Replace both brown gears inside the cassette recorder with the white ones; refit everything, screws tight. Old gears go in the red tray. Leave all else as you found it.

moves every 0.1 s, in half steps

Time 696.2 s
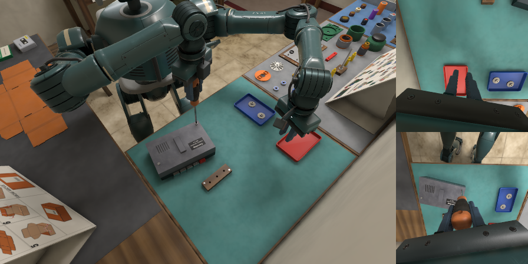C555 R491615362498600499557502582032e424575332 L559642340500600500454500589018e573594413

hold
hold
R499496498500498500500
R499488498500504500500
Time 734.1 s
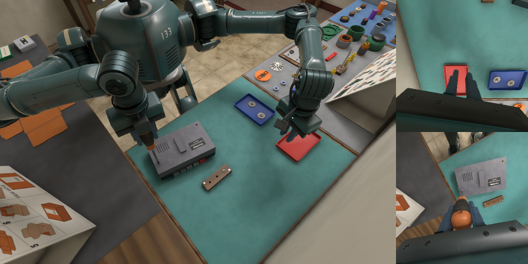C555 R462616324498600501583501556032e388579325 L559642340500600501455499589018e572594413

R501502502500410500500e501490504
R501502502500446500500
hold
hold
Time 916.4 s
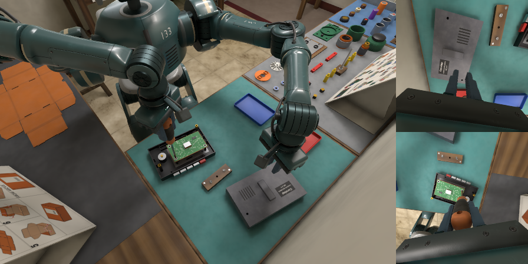C555 R473618330502600498442499418031e399552342 L544642315500600500455500589018e557593389

R503508501498616501500e520464542
R503506501498618501500e518476530
R502506499498618501500e511490513
R502506499500618500500e509496507
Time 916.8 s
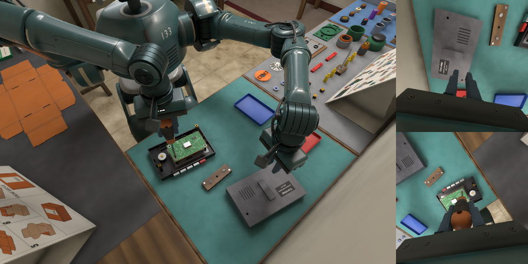C555 R474618330500600497401500488031e402546348 L544642315500600500455500589018e557593389

R503506497498620501500e510500503
R504506499498620501500e509500501
R503506497498616501500e507502495
R501506497498608501500e506502498
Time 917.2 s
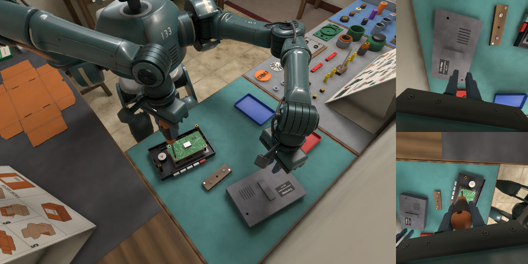C555 R474618330498600497424501565031e403546349 L544642315500600500455500589018e557593389

R501504497498590501500e504504499
R501504497497556499500
hold
hold
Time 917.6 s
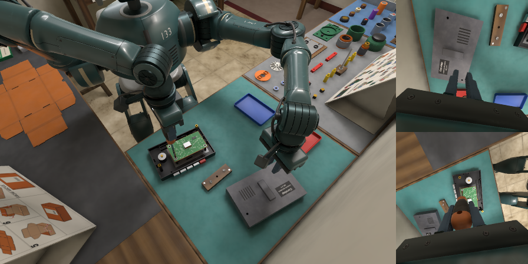C555 R474618330498600497449501586031e404547349 L544642315500600500455500589018e557593389

hold
R500496500500500500500
R500490500500494500500
R501488502500466500500
R499492503500432500500
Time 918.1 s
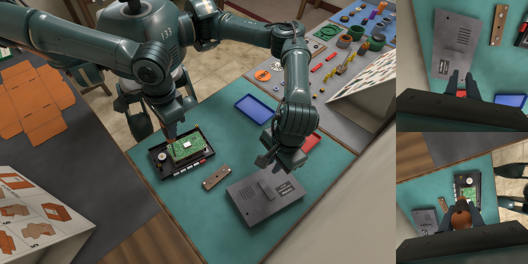C555 R474617330498600497437501577031e403547348 L544642315500600500455500589018e557593389

R498498501502404499500
R497500499502390499500
R497500499502386499500
R498500501499384498500
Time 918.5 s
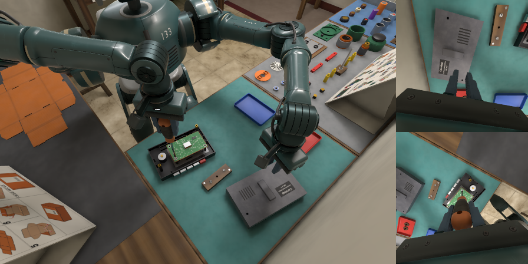C555 R474617330499600497401500510031e400553341 L544642315500600500455500589018e557593389

R498500501499384498500e486528473
R497500499502384499500
R497500499502382499500
R499500496502384499500
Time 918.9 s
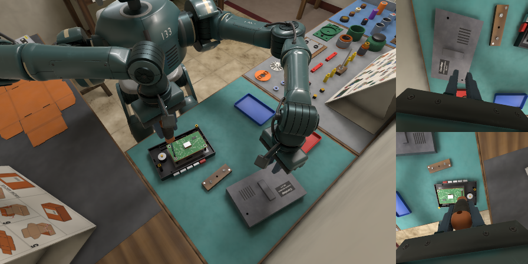C555 R473617330501600498426500433031e397560335 L544642315500600500455500589018e557593389

R499500498499384498500e497528480
R501500497499382498500
R499500498502384499500
R501500497502384499500
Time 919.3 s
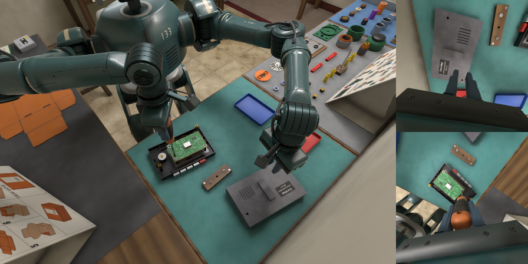C555 R473617330502600500500500400031e397566331 L544642315500600500455500589018e557593389

R501500497502384499500e505526485
R502500499500384500500
R502500499500382500500
R502500499502382499500
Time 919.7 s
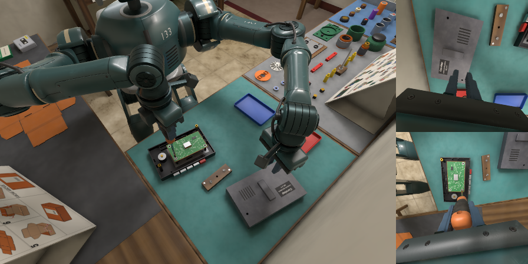C555 R474617330500600502574501433031e398572328 L544642315500600500455500589018e557593389

R502500499502382499500e509522490
R503500501501382497500
R503500501499384498500
R503500501500386500500
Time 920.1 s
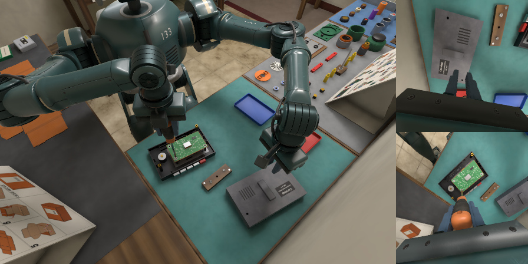C555 R474617330499600502599500510031e400577325 L544642315500600500455500589018e557593389

R503500501500396500500e511512496
R503500501502410499500e503492503
R500508500500446500500
R500514500500484500500
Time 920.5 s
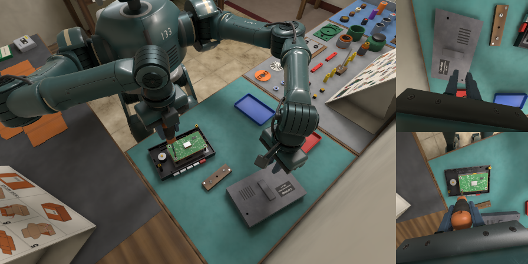C555 R475618330498600501581501558031e401578325 L544642315500600500455500589018e557593389

R500512500500530500500e494494502
R500506500500568500500e491484505
R498504501498598501500
R497504499500610500500
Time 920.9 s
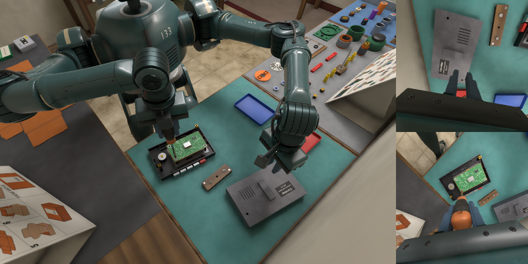C555 R474619330499600502599501511031e400575326 L544642315500600500455500589018e557593389

R497504499500616500500
R498504501500618500500e490476512
R498504501498620501500
R498504501498620501500
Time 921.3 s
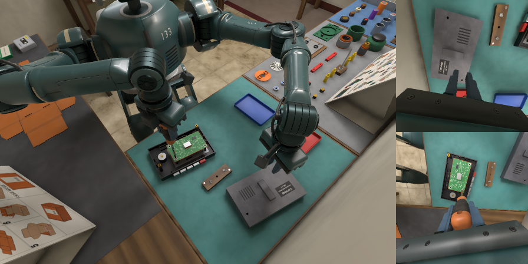C555 R474619330501600502575500434031e398571328 L544642315500600500455500589018e557593389

R498504501500620500500
R500504500500618500500
R501504502498618501500
R501504502498620501500
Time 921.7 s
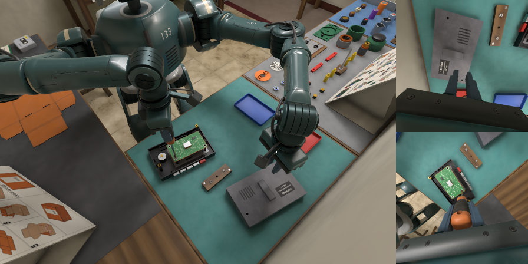C555 R474618330502600500501500400031e397566331 L544642315500600500455500589018e557593389

R501504502498620501500
R501504502498618501500e502466523
R501504502498620501500
R501504502498618501500
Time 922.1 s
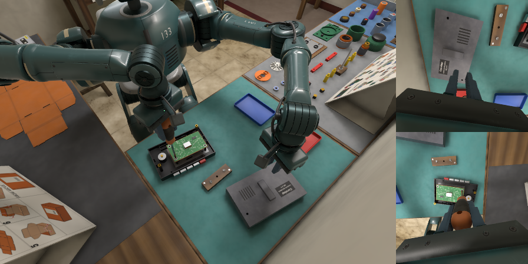C555 R473618330501600498426500432031e397560335 L544642315500600500455500589018e557593389

R503504501498620501500e511466528
R503504501499620503500
R503504501499620503500
R502504499498616501500e517466534
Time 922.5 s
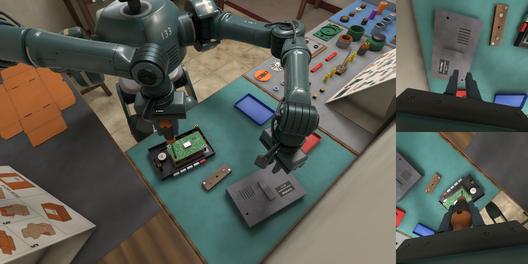C555 R474618330499600497400500509031e400553341 L544642315500600500455500589018e557593389

R502504499498618501500
R502504499498618501500
R502504499501608502500
R502504499500590500500
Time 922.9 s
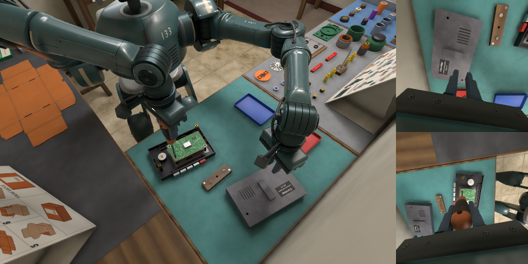C555 R474618330498600498436501577031e403547348 L544642315500600500455500589018e557593389

R500504500500554500500
R500504500500522500500
hold
hold
R501496502
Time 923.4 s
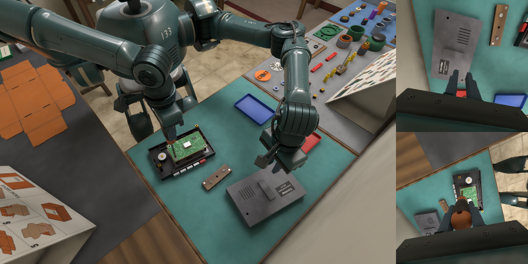C555 R474618330498600498449501586031e404546350 L544642315500600500455500589018e557593389

R500490500500494500500
R500488500500466500500
R498494501500432500500e489512483
R498500501502404499500
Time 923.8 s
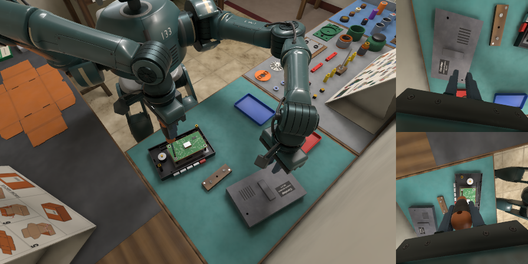C555 R474617330498600497430501572031e403547348 L544642315500600500455500589018e557593389

R498500501502390499500
R498500501502386499500
R498500501499384498500e482528470
R497500499499384498500
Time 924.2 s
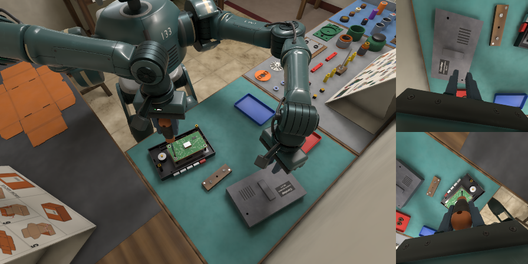C555 R474617330500600497400500500031e399553341 L544642315500600500455500589018e557593389

R497498499502384499500
R499500496502384499500
R499500496502384499500e491530476
R499500498499384498500
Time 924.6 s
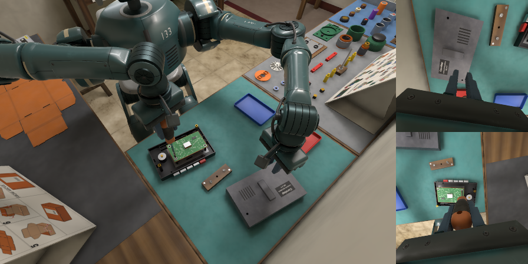C555 R473617330501600498433500426031e397560335 L544642315500600500455500589018e557593389

R500498500499384498500
R499500498502382499500
R501500497502382499500e504530481
R501500497502384499500
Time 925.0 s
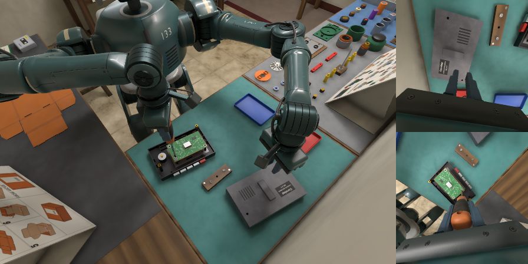C555 R474617330502600500510500401031e397566331 L544642315500600500455500589018e557593389

R502500499500382500500
R501500497500384500500
R502500499502382499500e508522488
R503500501502384499500
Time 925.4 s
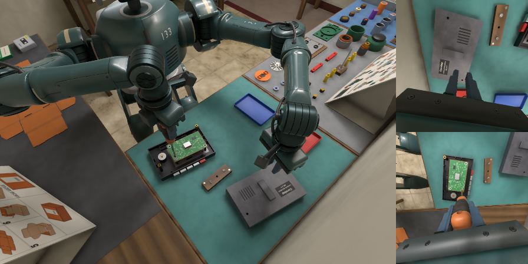C555 R474617330500600502581501441031e398572328 L544642315500600500455500589018e557593389

R503500501501382497500
R503500501502382499500
R502500499500386500500e512518493
R503500501500394500500
